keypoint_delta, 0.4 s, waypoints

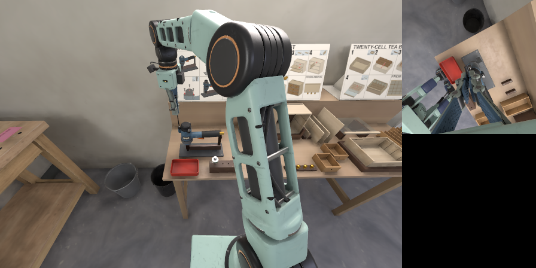R -112 365 526, 1 100 0, 19 0 98, 3. Base. Camera 1472, 0 70 72, 100 0 0

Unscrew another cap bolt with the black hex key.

R502501497515500509483500492 B500500500
